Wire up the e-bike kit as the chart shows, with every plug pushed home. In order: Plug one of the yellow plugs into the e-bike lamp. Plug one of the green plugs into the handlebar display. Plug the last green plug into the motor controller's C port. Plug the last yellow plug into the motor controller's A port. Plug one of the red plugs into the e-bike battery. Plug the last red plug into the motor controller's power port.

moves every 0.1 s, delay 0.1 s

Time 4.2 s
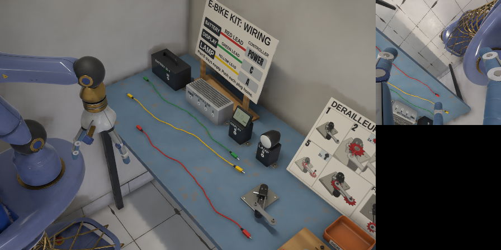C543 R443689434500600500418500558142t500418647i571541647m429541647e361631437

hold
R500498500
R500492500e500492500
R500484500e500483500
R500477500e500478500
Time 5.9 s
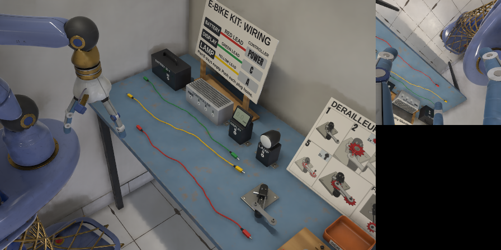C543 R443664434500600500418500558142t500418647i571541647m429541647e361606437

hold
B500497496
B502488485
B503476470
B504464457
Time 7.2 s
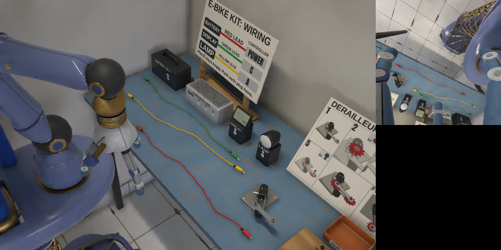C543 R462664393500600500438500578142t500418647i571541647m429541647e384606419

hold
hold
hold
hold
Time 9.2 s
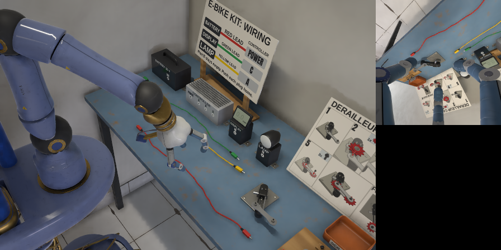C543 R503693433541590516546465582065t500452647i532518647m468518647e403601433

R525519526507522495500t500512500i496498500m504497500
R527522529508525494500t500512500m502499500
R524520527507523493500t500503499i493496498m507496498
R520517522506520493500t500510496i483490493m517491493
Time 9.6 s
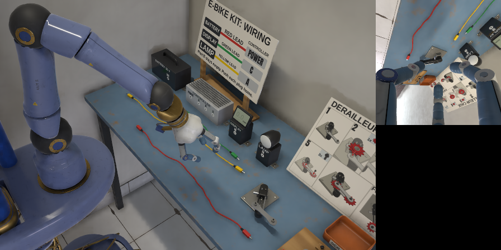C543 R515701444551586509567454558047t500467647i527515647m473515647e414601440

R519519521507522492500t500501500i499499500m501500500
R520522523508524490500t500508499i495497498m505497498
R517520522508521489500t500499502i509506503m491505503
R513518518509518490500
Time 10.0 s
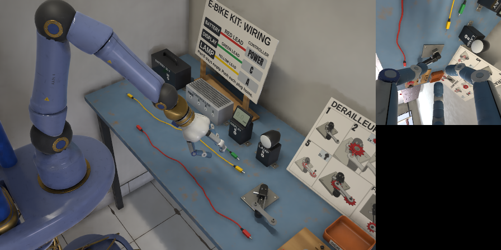C543 R523710453562578499575441530032t500472645i519511644m481511644e424603451

R512519516511518489500
R513522517512519487500
R511521516512518487500
R508519514511516489500
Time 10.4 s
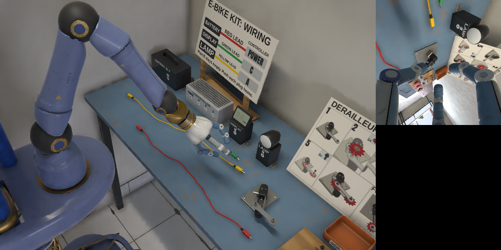C543 R529718460573568492568427500043t500470646i525515646m475515646e434608459

R508520513511517489500
R510523515511519489500
R509522515510519490500
R508519513508519492500
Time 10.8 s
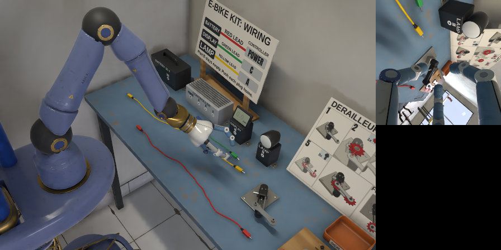C543 R533727465579558482552420471043t500470646i525515646m474515646e445616468

R508519513509521494500
R510521514511523494500
R509519513512521495500
R507516510512519495500
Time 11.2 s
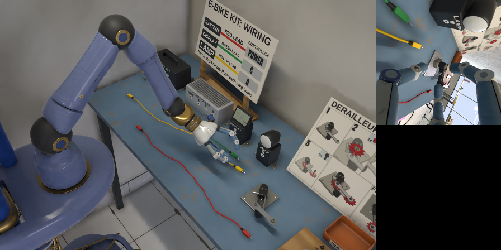C543 R536735470576554465531422446044t500470646i526515646m474515646e451627481

R506514510514519495500
R508515511516520496500
R509516511518522496500
R509516510520523497500
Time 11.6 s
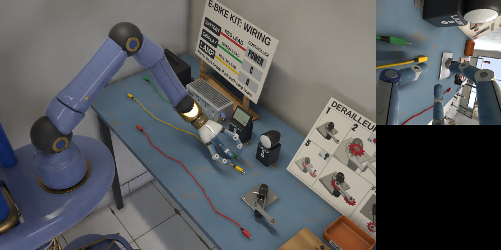C543 R539742474568558456507435424044t500470646i526515646m474515646e456635485

R508515510521523497500
R508514509521522497500
R507512507518518498500
R505508506513513499500
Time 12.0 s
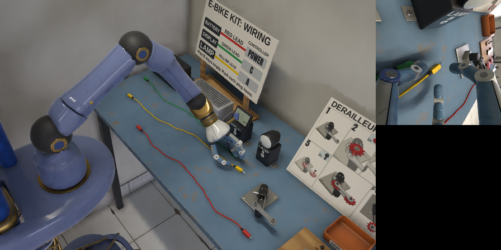C543 R542749478556569454476460411044t500470646i526515646m474515646e463641483

R503504503507506499500
R501501500503502500500
R500499500501500500500
R500499500
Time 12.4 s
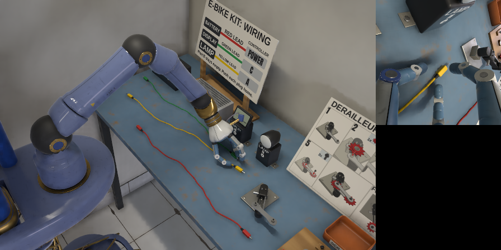C543 R543751479552573456468469411044t500470646i526515646m474515646e465642481

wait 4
R500500499
hold
hold
hold
R507500488t500505500i497498500m503498500
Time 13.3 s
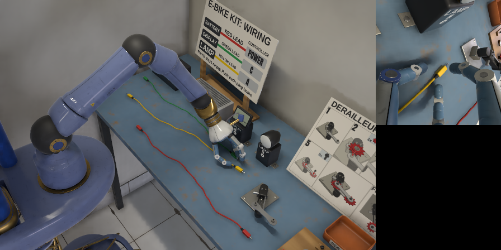C543 R543751479552573456468469410044t500470646i526515646m474515646e465642481

R513502478t500508500i494496500m506497500
R512509479t500511500i491494500m509494500
R508514487t500504499i495497499m505497499
R504513494t500513494i484490492m517490492
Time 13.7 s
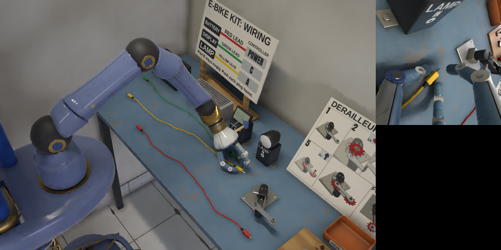C543 R547752473552573456468469411032t500478647i521512646m479512646e468643478

R501510497t500502500i498499500m502499500
R499509499t500504499i494497498m505497498
R499508500t500508497i489494494m512492493
R499509499t500512493i481489487m518487487
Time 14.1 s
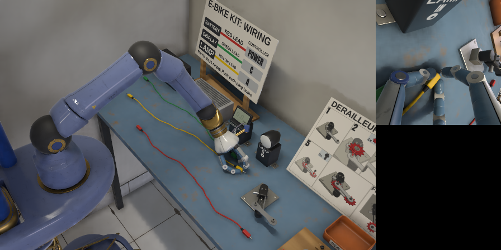C543 R548756472553573456468469410012t500487643i512507644m489509643e469646479

Rt500509496i486492491m514487490
Ri492495496m512488492
Rt500507498i493496497m511489493
R499506498t500505499i495497498m508492496
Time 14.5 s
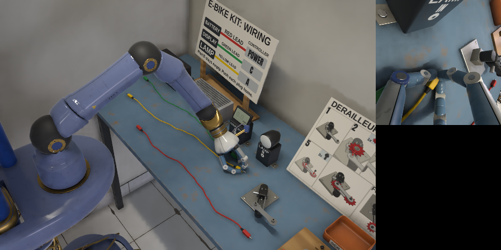C543 R548756472553573456468470410005t500489642i506503640m491510643e469647479

R499502498t500502499i498499499m503497498
R499497498t500500499i500500499m501499499
R499491499499499501500t500499499i501500499m500500499
R500484502499497501500t500502499i500500499m501499499
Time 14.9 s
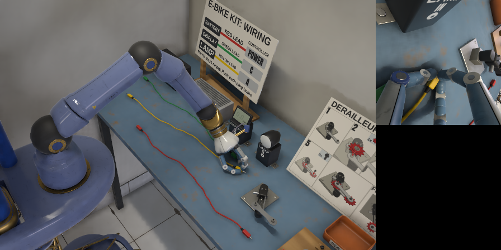C543 R548755471552573456468469410007t500488642i506503640m490511643e469646479

R500481506500495501500t500501499m501499499
R500481507500495501500t500498500i503502501m498500500
R500488505t500487502i514508504m489504501
R500495502500499500500t500482503i518510505m484505502
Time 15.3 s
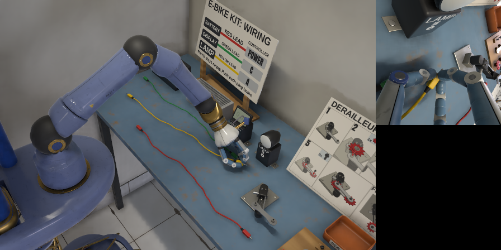C543 R548748474554573459474468409010t500486642i508504640m489511643e466640476

Rt500486504i515509505m486504503
Rm492502502
Ri504503502
hold
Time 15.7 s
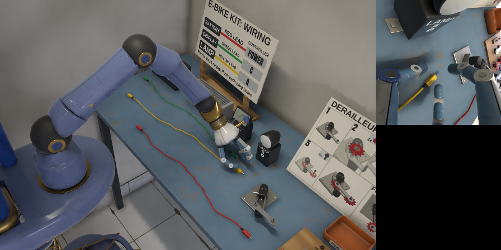C543 R548748474554573459475468409042t500471646i524514645m474515646e466639476

R499501499t500502500i499500501m501499501
R493504496500501500500t500505500i497498500m506496500
R488507492500503499500t500507500i494496500m509494500
R490511494t500508500i494496500m507496500
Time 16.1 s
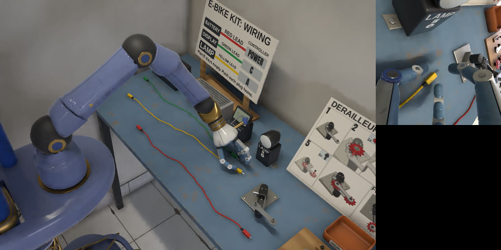C543 R547748473554573459474468409040t500472646i524514646m475515647e466639476

R495514497t500507497i490494496m509495496
R499513499t500501500i499500500m501499500
R500509500t500503501i497499501m502499501
R500506500t500508498i490494496m510494496
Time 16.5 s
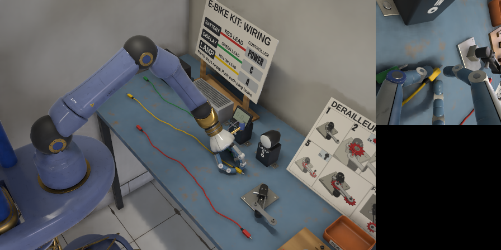C543 R544754471554573458472469409022t500480645i516510645m484509645e466642479

R500505500t500500501i501500501m500500501
R500504500t500503499i497498499m504498499
Rt500497502i504502503m495502503
Rt500498501i499500500m501499500
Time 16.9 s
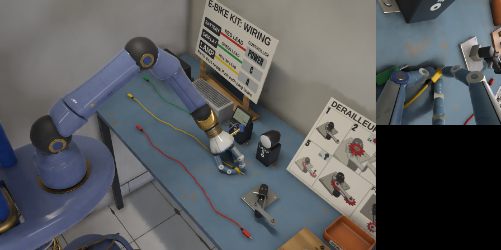C543 R544755471554573458472469409015t500485645i514508645m487508645e467643479

Rt500501500i495497498m505496498
Rt500499500i497498498m502497498
R499501500t500499501i499499500m501498499
R499499499t500500501i499500500m502498499
Rt500504498i495497497m507495496
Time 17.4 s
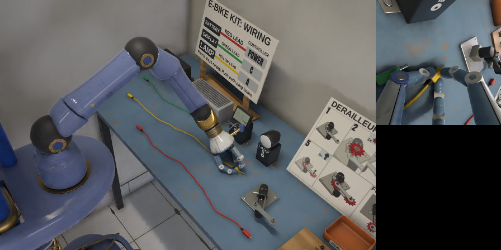C543 R544755471554573458472469409011t500486645i511506644m488508645e467643479

R500500500t500509496i489494494m513492493
Rt500507497i494496497m508494496
R500499500t500503499i501501501m502496499
R500494500t500503499i501500501m504494497
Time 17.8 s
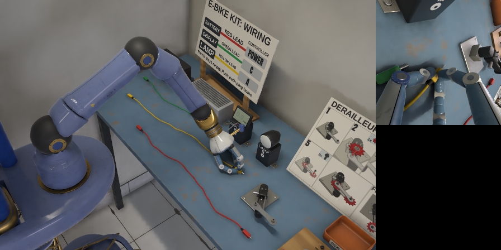C543 R544755471554573458472469409006t500486645i506504642m490508645e467643479

R500489500t500505498i500499500m506493496
R500481500t500504498i499500500m504494497
R500477499t500503499i501501501m502495498
R500483499i501501500m503495497
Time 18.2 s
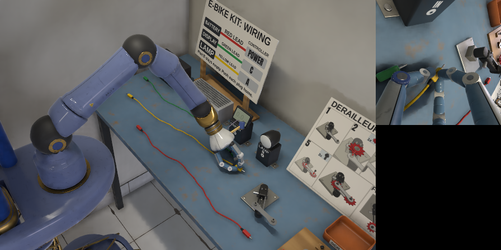C543 R544751471554573458472469409007t500486645i507503642m490507645e465640478

Rt500505497i499499499m505494496
Rt500503498i501500500m503495498
Rt500504498i500500501
R500497500t500506498i498499500m504494497
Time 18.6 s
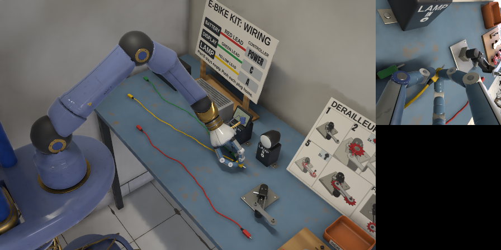C543 R544746471554573458472469409007t500486645i507504642m490507644e464637476

R500485500500499499500t500504499i499500500m503495498
R501475499499496497500
R501479498498489494500t500505498m504494497
R502490497496482490500t500504498
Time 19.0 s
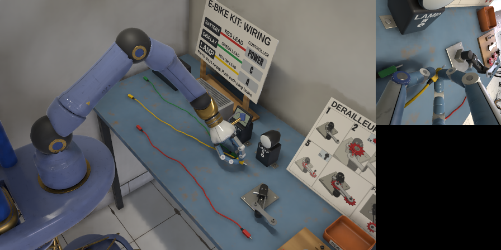C543 R544741471557572459474469409007t500486646i506504643m489507645e462633475

R502499497495478488500t500505498
R501503496495477488500
R502504496496476489500t500506497i498499499m506493496
R504504497497474491500t500507496i497498498m507492495
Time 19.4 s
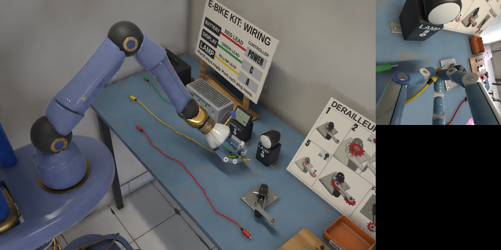C543 R546738470577559475496465406007t500486646i506504643m489507645e458631478

R504504498497473493500t500509496i495497497m509491494
R504503497497472496500t500510495i495497497m510490493
R505502497497472500500t500511495i495497497m512489492
R506501496497473503500
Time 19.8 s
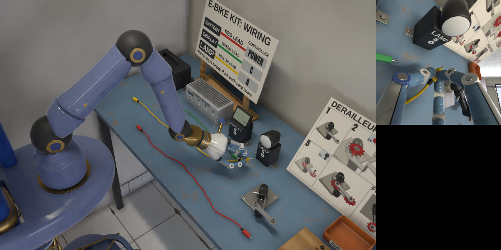C543 R548739470586551500523460411005t500486645i504503641m490507645e465632466

R506501496497473506500i497498498
R507501496496473508500m512488491
R508502496496474509500e506501456
R511504498496477509500
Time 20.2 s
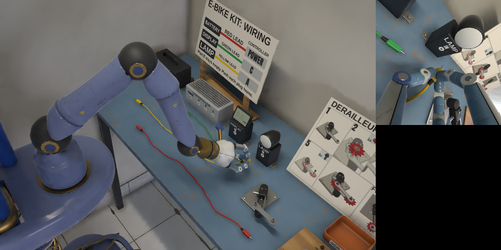C543 R550741470575558532561459432004t500487645i503502641m490507645e468631449

R515509503497485506500
R518512508i498500499
R512509508t500509495i501501501m510488493
Rt500510494i499500500m511487491
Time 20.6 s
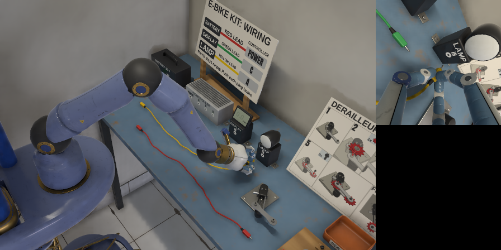C543 R554744471561565545578462449003t500487645i503502641m490507645e473635439

Rt500509495i501501501m509488492
Rt500507496i503502502m507489494
R501500500i503503502
R501500501
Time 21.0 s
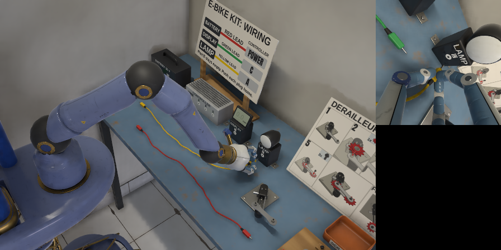C543 R556746473561565545578462450004t500487645i504502642m490507645e473636439

R503500503500499499500t500505498i502501501m503494498
R506501506501499499500
R507501506501499499500
R506501505501499499500
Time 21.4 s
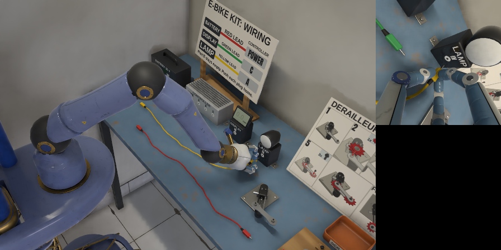C543 R558746474561565546578462450007t500486645i507504643m489507645e474637439

R505500505
R505500504
R504500503500500499500
R503500503
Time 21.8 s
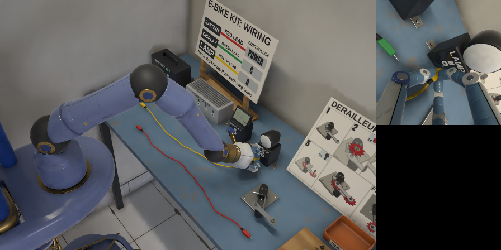C543 R560746476561564547578462450008t500486645i507504643m489507646e475639439

R503500502
R503500502
R503499502
Ri499499499m505494496
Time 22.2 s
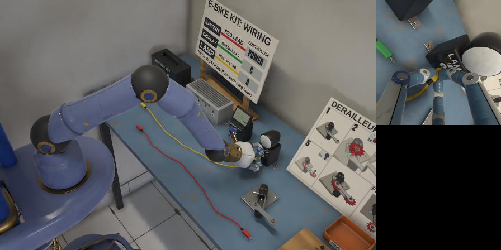C543 R561746477561563547578461450008t500486645i507504643m489507646e476640440

R502500501t500507496i498498498m507493495
Rt500508496i496497497m509492494
Rt500509495i495497497m510491493
Rt500510495i495497497m511489492
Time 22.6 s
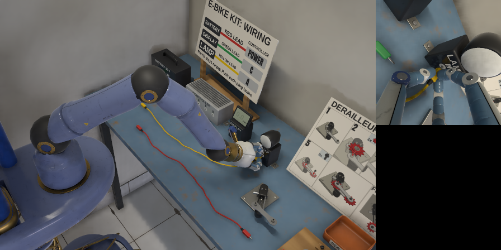C543 R562746477561563547578461451006t500486645i505503642m489507645e476640440

Rt500511494i495497497m512488491
R501500501t500518491i488494492m520484485
R502500502t500520488i486492489m523482481
R503501503t500520488i486492489
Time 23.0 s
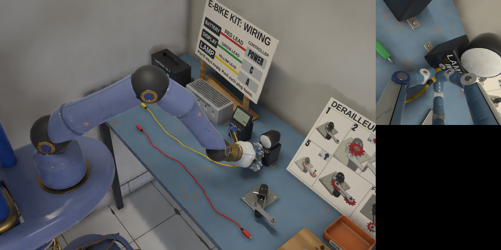C543 R562746478561563547578461451003t500487645i503501640m490506645e476640440

R505501503t500520488
R505501503
R505501504i488493491
R506501505
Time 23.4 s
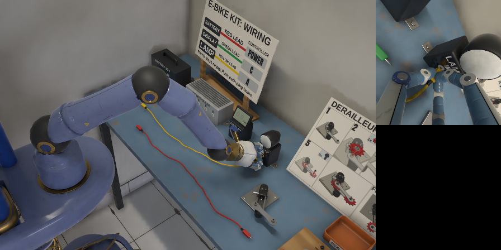C543 R563746478561563547578461451002t500487645i501500639m490506645e476641440

R507501506
R508502506
R508502506t500521487i489494492m524483480
R508502506
